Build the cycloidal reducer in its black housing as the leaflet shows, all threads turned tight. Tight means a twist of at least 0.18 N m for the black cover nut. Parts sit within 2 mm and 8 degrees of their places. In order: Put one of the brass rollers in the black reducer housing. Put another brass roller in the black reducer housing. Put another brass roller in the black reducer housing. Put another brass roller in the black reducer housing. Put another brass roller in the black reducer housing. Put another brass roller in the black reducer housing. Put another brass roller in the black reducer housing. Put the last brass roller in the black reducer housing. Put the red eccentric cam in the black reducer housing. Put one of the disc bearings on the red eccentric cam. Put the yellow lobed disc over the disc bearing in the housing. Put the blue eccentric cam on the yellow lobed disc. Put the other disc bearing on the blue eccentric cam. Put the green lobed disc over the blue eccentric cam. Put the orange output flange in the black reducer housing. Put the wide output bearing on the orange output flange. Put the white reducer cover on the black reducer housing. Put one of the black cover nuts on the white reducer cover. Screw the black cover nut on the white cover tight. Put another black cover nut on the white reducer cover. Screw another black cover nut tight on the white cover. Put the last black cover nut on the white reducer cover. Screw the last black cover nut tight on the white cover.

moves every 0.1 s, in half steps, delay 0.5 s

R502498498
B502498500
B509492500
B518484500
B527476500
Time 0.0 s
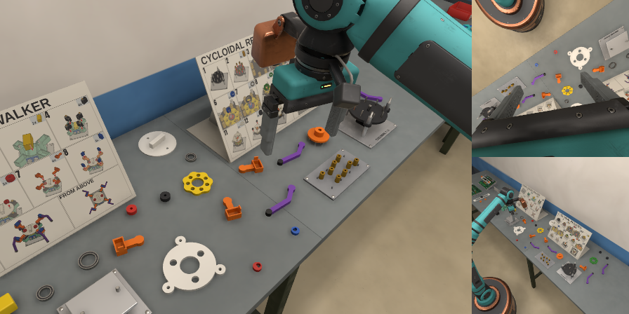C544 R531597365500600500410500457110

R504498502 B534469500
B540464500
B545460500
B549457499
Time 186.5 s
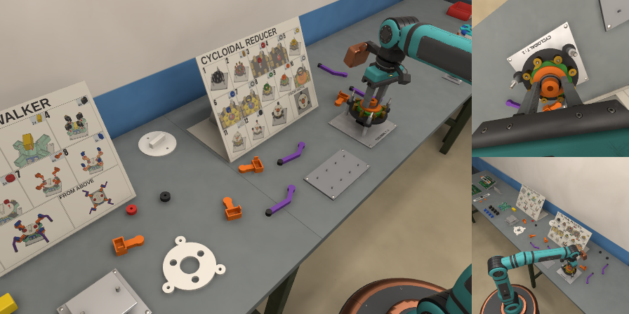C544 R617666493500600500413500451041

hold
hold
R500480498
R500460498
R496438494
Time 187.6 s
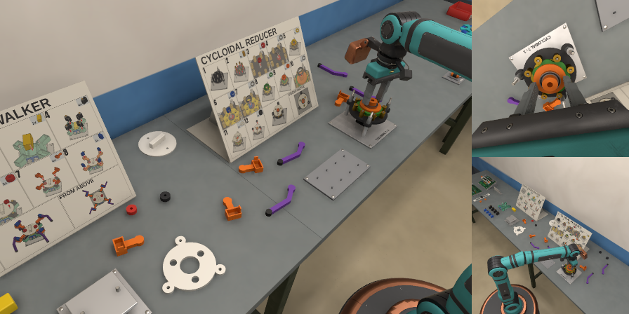C544 R616658492500600500413500451049

R380504396500502500500
R374510390
R372512388500504502500
R372514388
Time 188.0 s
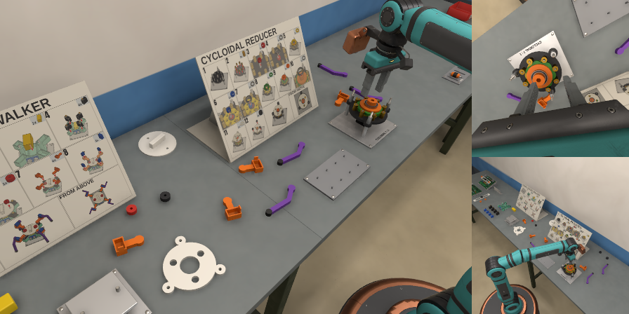C544 R608651485500600500413500451049

R372512388498504502500
R370512388498504502500
R370514386
R372514386500504502500
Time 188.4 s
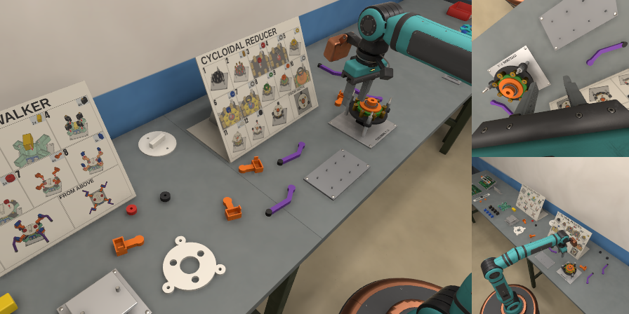C544 R589651468501600500412501452049

R372514386
R372514388498504502500
R370514388
R370514388498504502500
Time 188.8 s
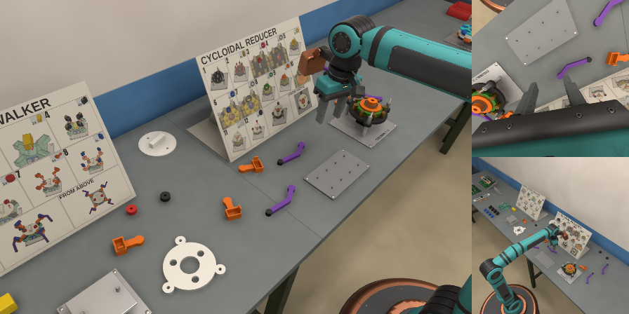C544 R568654450500600500411500454049

R370514386
R372514386500504502500
R372512388
R372514388
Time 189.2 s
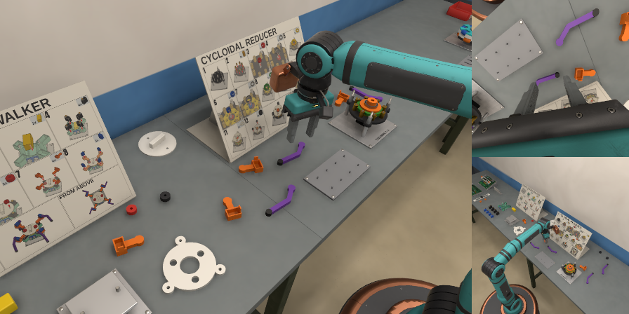C544 R544657430500600500410500456049

R370514388498504500500
R370514388
R372516388
R380522394498502502500
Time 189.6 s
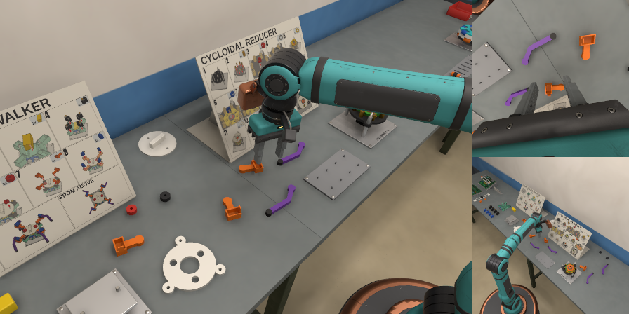C544 R523659412500600501409500457049

R388530402
R405542416500502502500
R421552433
R449556453
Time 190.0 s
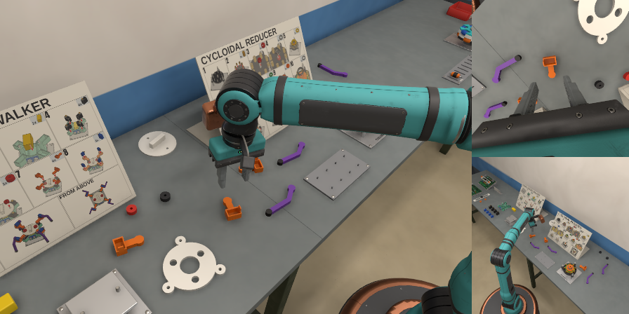C544 R505661396501600501409501459049

R470552473498502502500
R488536488
hold
R500504496500500500500
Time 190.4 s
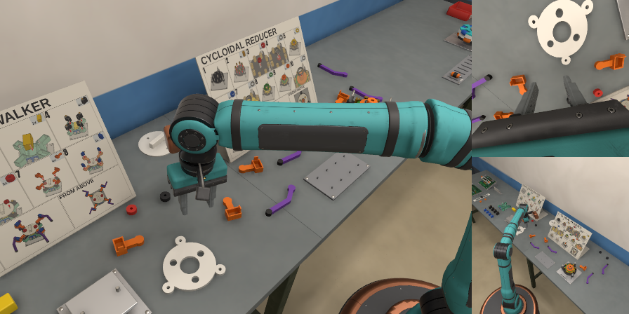C544 R485668379500600501408501460049

hold
R502498498
hold
hold
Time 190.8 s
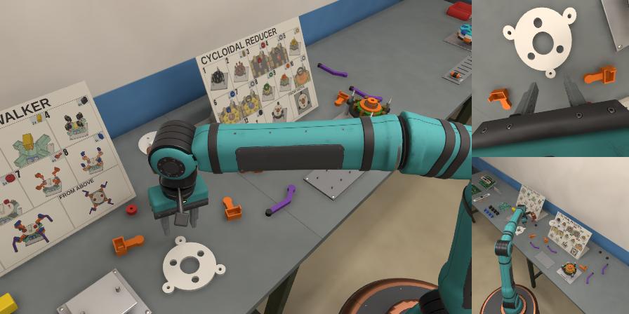C544 R481675376500600500408500460049

hold
R504496500
hold
hold
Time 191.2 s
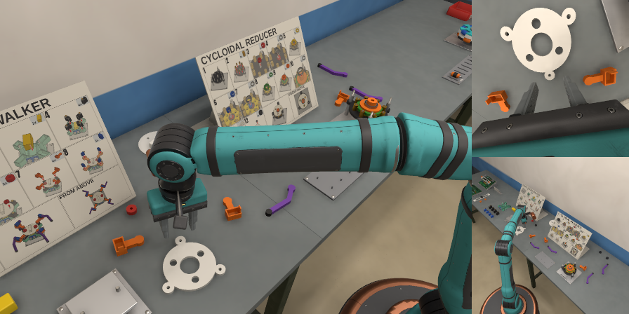C544 R481675375500600500408500460049

R504508500500500500485
R504520500
R504532500
R502538500
R502538500
R502536500
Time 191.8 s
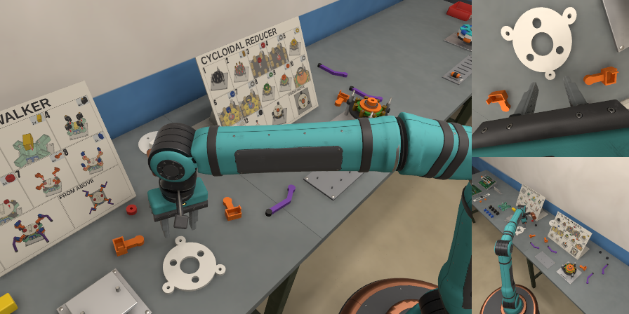C544 R481676376500600500408500460037

R502528500
R502518498
R502510498
hold
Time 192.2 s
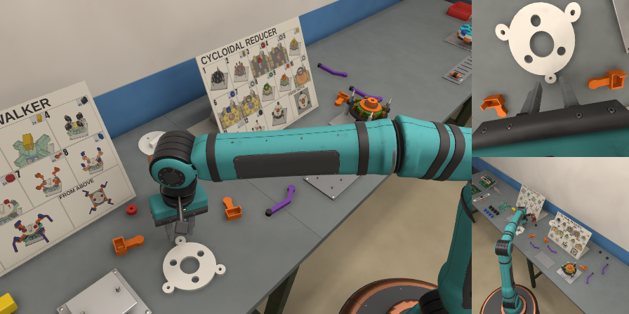C544 R481682376500600500408500460034

hold
hold
hold
R502498500500500500466
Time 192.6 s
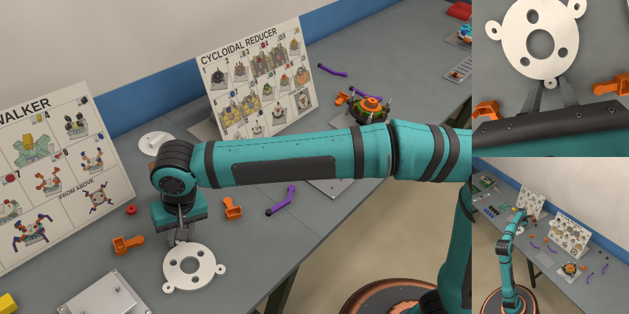C544 R481686376500600500408500460034

hold
hold
hold
hold
hold
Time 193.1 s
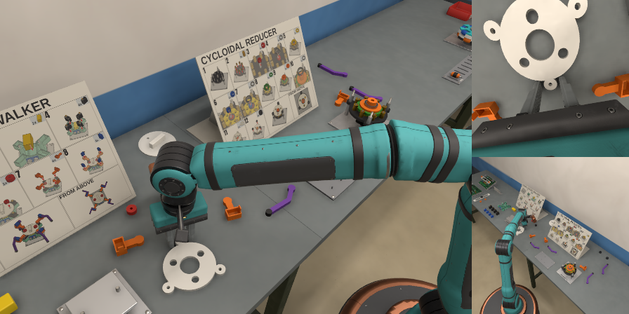C544 R481686376500600500408500460023

R504480498
R504460498
R504430500
R506410502
R514406512
R526416522500498500500
R545430543500496500500
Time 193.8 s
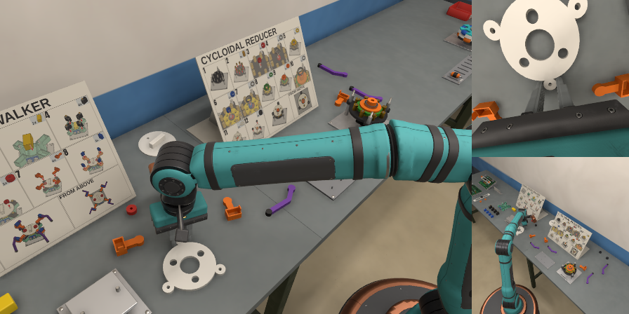C544 R481685376500600500408500460023

R563440561498496500500
R585452583498494500500
R598462600498494500500
R610472610500492500500
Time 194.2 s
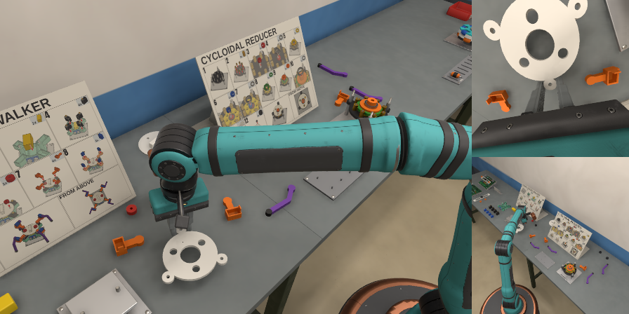C544 R483671377500600500408500460023

R616478616500492498500
R618482618500490498500
R618482618500490498500
R618482618500490498500
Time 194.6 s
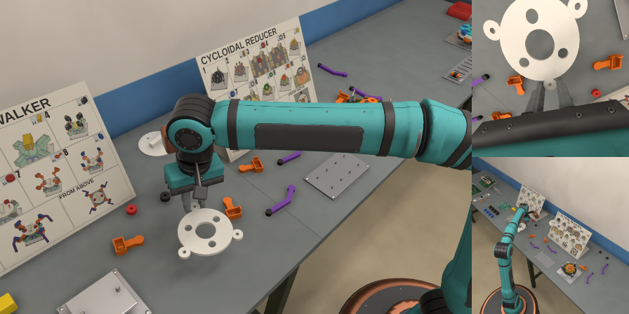C544 R492663387500600499409500458023

R620482618500490498500
R620482618500488500500
R620484618500488500500
R618484618500488498500
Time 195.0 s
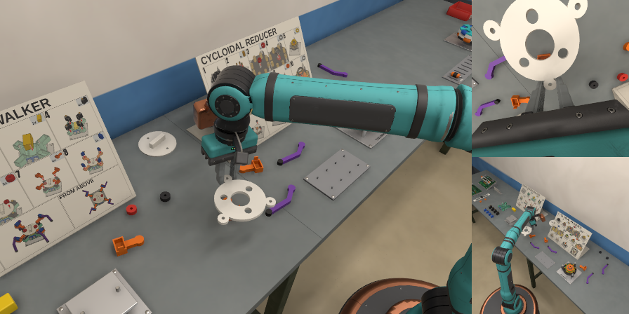C544 R511660406500600498412499453023

R618482620500490498500
R618484620500490498500
R620482620500488498500
R620482620500488498500
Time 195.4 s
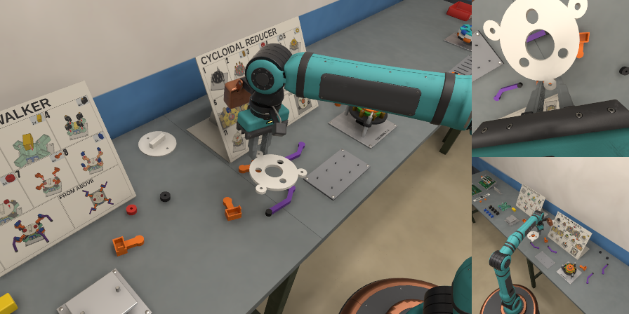C544 R532657428500600497415499447023

R620482620500488498500
R618482620500490498500
R618484620500490498500
R618484620502490498500
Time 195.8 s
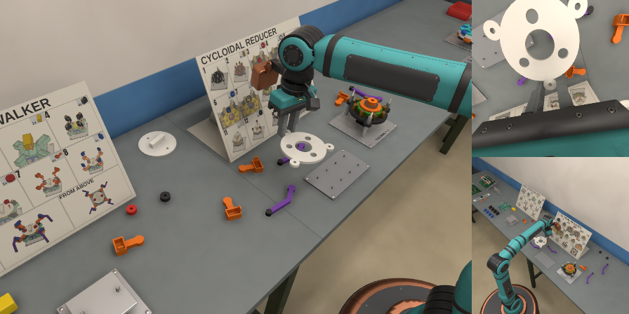C544 R551655448501600497418499442023

R620482620502490498500
R620484618500490496500
R618488618500490496500
R610496614
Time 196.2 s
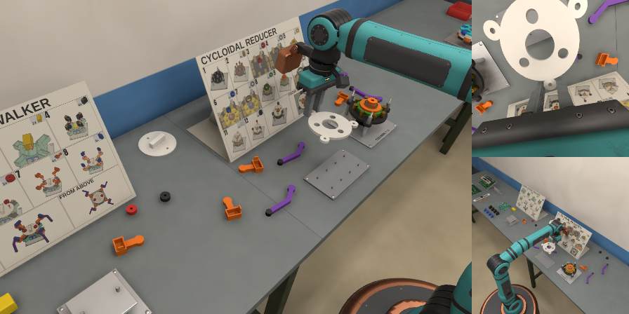C544 R569652467502600496422499437023

R600508604500494498500
R583522585500494498500
R565538565
R541546541
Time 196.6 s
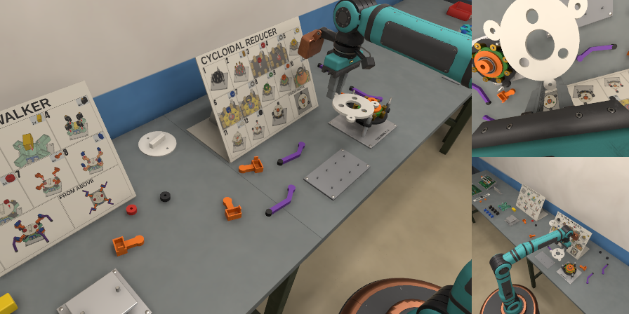C544 R586650484502600496426499433023

R524546522
R510532508
R504516502
R502504500500498500500
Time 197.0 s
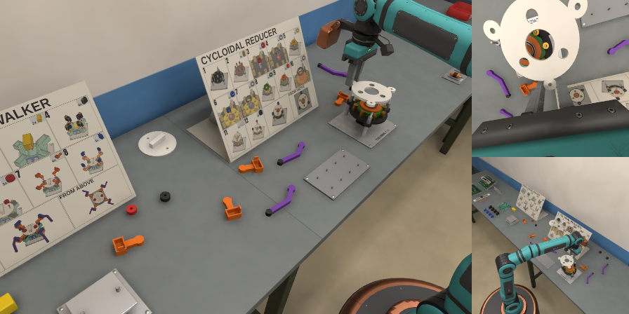C544 R603653502503600496428499430023

hold
R500498498
hold
hold
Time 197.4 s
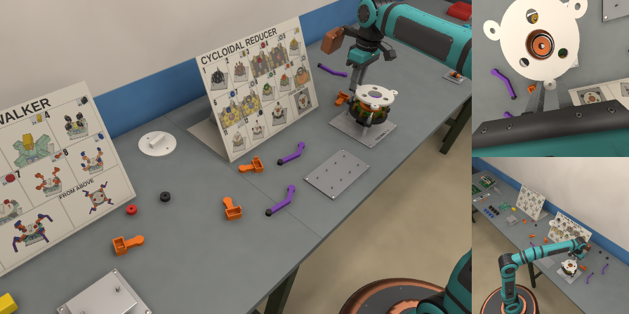C544 R606659505504600496429500430023

hold
R498496496
hold
R498498496
hold
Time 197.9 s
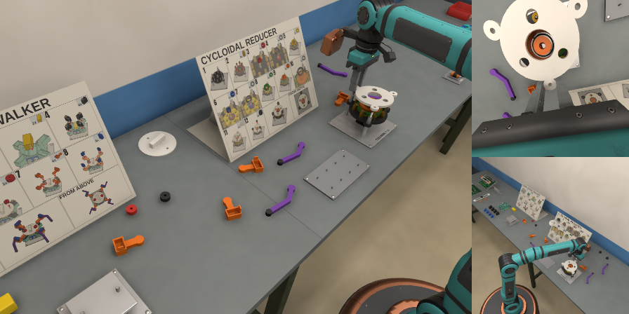C544 R606660505504600496429500429023

hold
hold
R500500498
R500504498
R500508498
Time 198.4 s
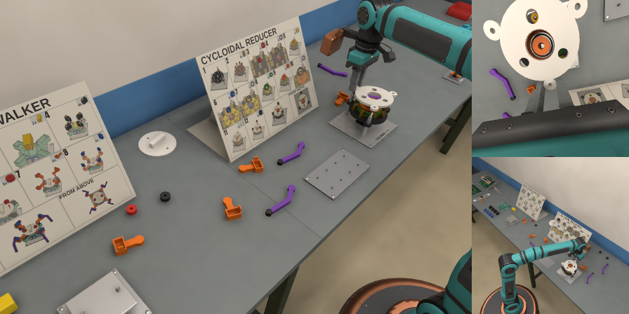C544 R605660504504600496429500429023

R500510498
R500508498
R500510498
R500510498
R500512498
R498512498
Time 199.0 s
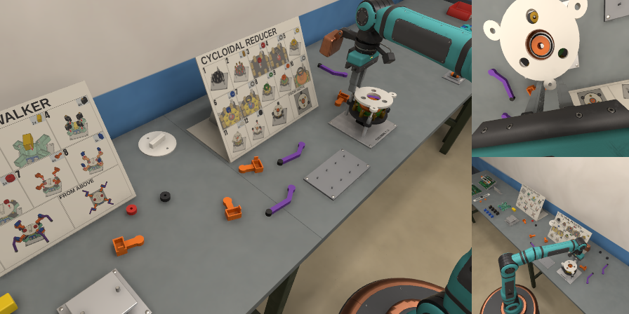C544 R605661505504600496429500429023

R498510498
R500506498
R502504500
R500502498
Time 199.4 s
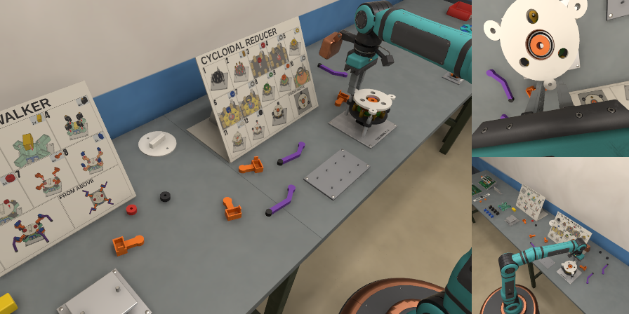C544 R605663505504600496429500429023

hold
R502498494
hold
R504498494502500502500
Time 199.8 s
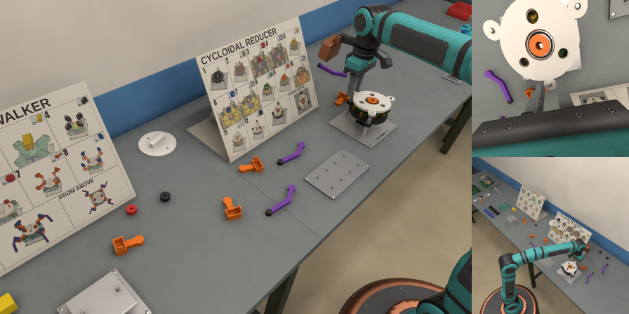C544 R605665505504600496429500429023

R502498494504500504500
R502498496504500506500
R500498496506500506500
R500498498506500506500
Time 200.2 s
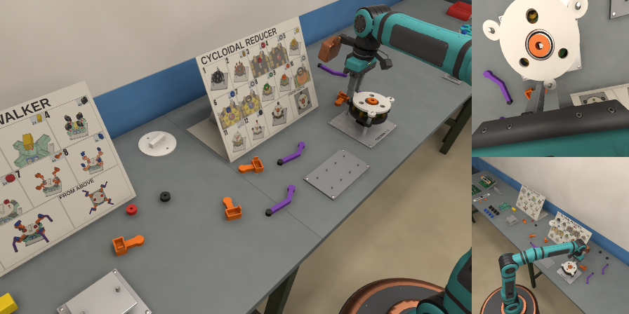C544 R605665505504600496429500429023

R500500498508500508500
hold
R500500498504502504500
hold
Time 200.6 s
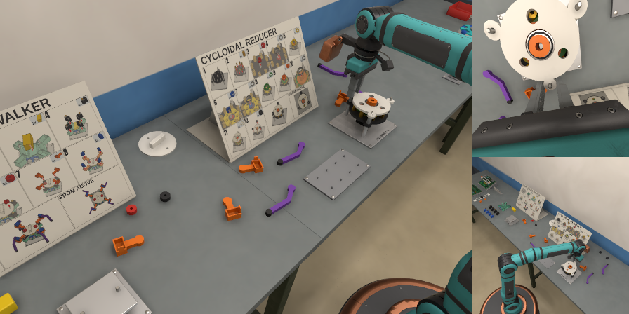C544 R605665504501600499429500429023

hold
hold
R500498498500500500510
R500498498500500500508
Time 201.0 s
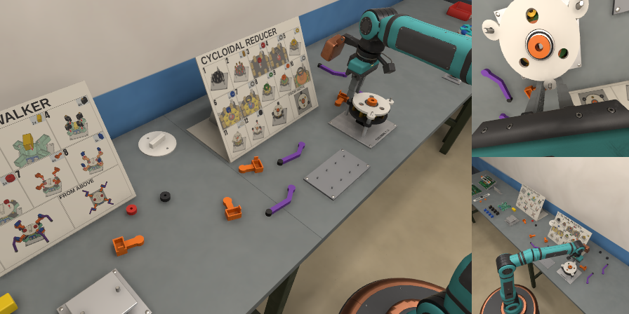C544 R605665505497600502429500429023

hold
hold
hold
hold
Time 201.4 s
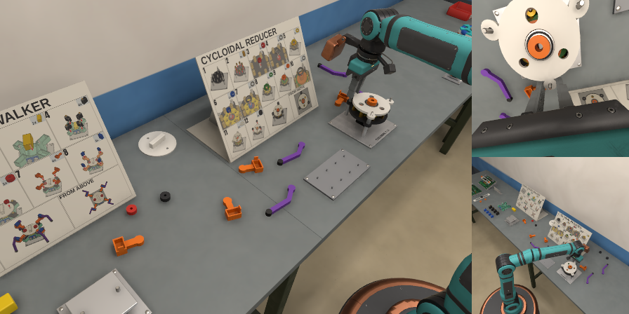C544 R605666505497600503429500429033

R500482498
R500464498500502500500
R498444504500506500500
R496434514500514500500
R489440536500522500500
R483452556500530500500
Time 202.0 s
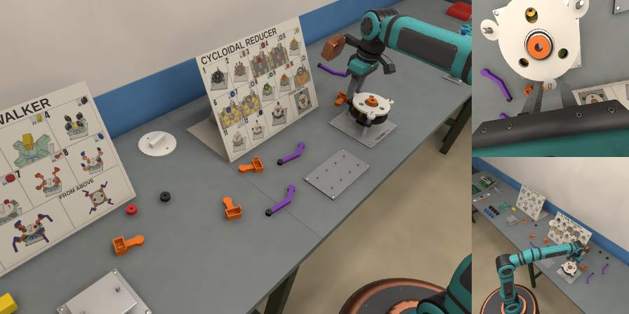C544 R605665505497600503429500429031

R475472578500538500500
R470484589500546500500
R468496595500552500500
R468502595498554500500
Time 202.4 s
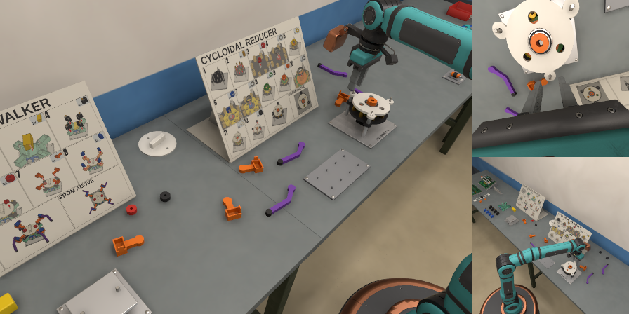C544 R605656507497600503425500434031

R468508595498558500500
R468510597498560500500
R468512597500562498500
R466512595500562498500
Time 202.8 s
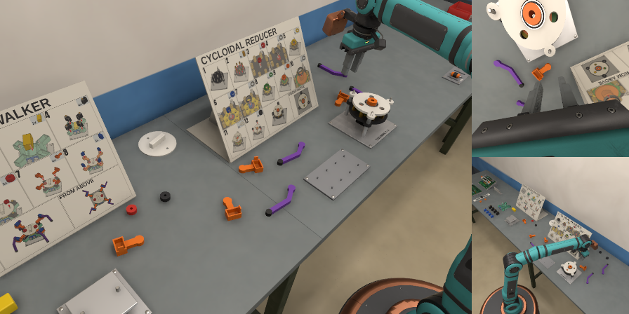C544 R599652523498600503410500457031

R462514593500562500500
R458514591500564500500
R454516589498564500500
R448518587498562500500
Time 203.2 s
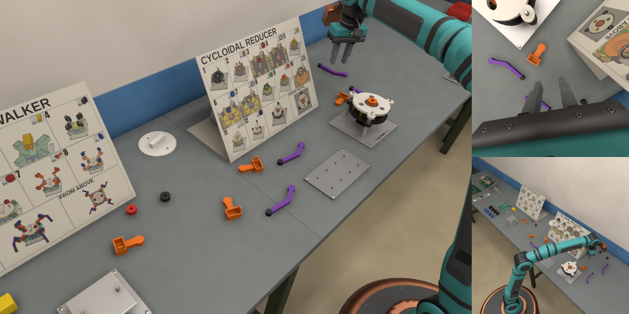C544 R595654537499600502401500486031

R441522579500558500500
R433526569500556502500
R425530551500554502500
R421536535500550502500
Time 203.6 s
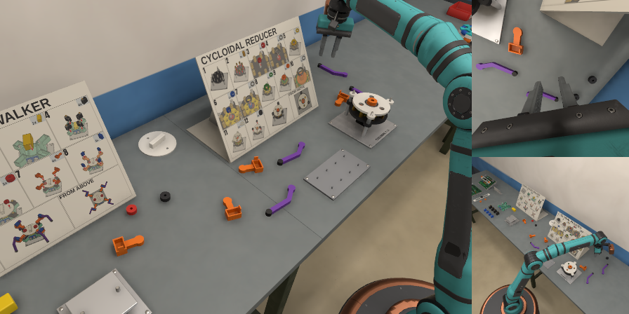C544 R588657552500600501402500522031

R426550523500546500500
R434560515500542500500
R454564509498534500500
R474556504500526500500
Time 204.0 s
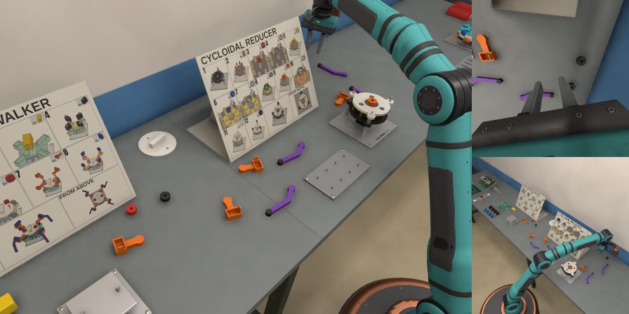C544 R576662565500600501417500556031

R490536500500516502500
R496516498
hold
R500498498500500500500
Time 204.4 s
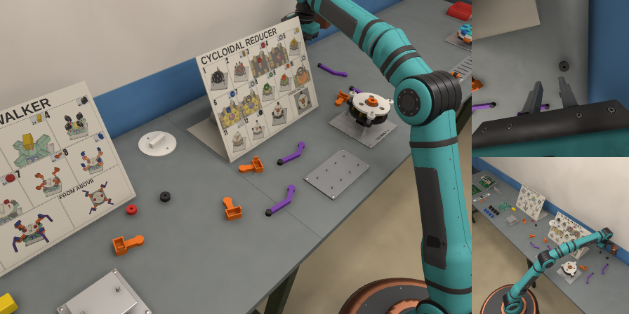C544 R566672568500600500432500573031

hold
R500498498
R500500498500500500540
R500504500500500500540
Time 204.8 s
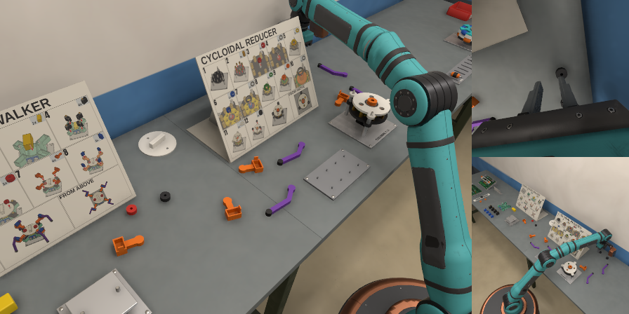C544 R565675568500600500436500577031

R502510500500500500540
R502518500500498500530
R502528498
R500534498
R500536498
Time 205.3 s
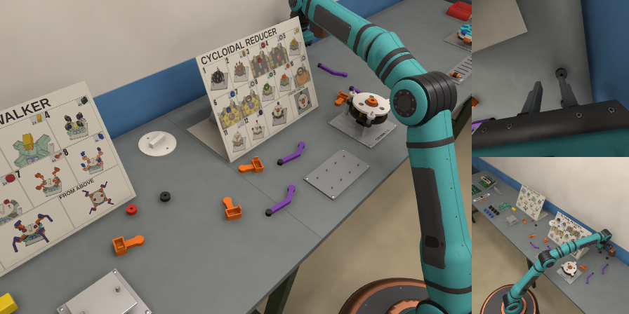C544 R565676568500600500436500576054

R500532498
R502528498
R502520498
R502512498
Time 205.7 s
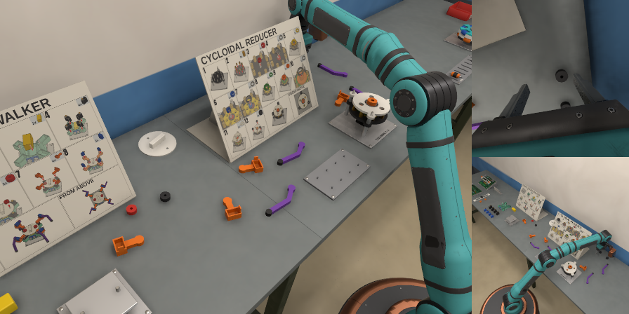C544 R565681568500600500435500576084

hold
R500500498
hold
hold
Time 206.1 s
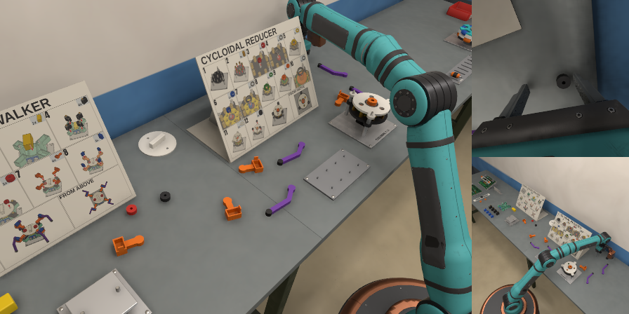C544 R565685568500600500435500576084

R500498498500500500460
R500498498500500500460
R502498498500500500460
R502498498500500500460
R502496498500500500460
R500496498
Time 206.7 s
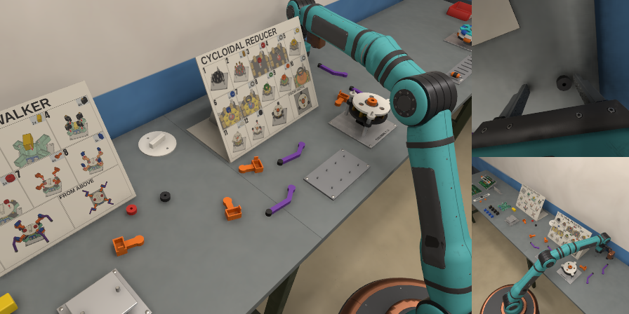C544 R565686568500600500435500576081

hold
hold
hold
hold
